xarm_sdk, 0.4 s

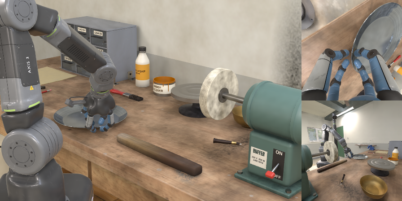R 132 400 30, -13 44 -89, 49 81 32, 24, tips 0 -20 147, 19 0 146, 0 20 146, -20 0 146. Camera 322 -1141 632, -1 95 -32, 100 1 0
arm.set_servo_cartesian([131.8, 399.7, 30.4, 160.0, -18.9, 155.4])
arm.set_gripper_position(137)
arm.move_thumb(0.0, -20.4, 146.5)
arm.move_index(19.5, -0.2, 146.1)
arm.move_middle(0.0, 19.7, 146.3)
arm.move_ring(-19.5, -0.2, 146.1)

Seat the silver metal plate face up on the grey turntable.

arm.set_servo_cartesian([126.1, 418.1, 17.9, 160.8, -18.2, 155.1])
arm.set_gripper_position(135)
arm.move_index(19.8, -0.1, 146.3)
arm.move_middle(0.0, 19.9, 146.3)
arm.move_ring(-19.8, -0.1, 146.3)
